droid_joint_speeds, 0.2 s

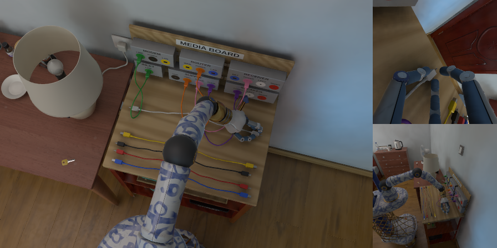R joints 8 66 -4 73 118 -55 9, 599 -303 809, -5 -78 -63, -89 -25 38, 23, tips 0 -19 147, 17 10 146, -17 10 146. Torso joints 523. Base. Camera 92 -105 2248, 33 4 -94, 12 -99 0

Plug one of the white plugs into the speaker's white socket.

[0.00, 0.06, -0.01, -0.01, -0.02, 0.03, 0.05, 0.84, 0.000, 0.000, 0.000, 0.000, 0.000, 0.000, 0.000, 0.000, 0.000, 0.000, 0.000, 0.000, 0.00]
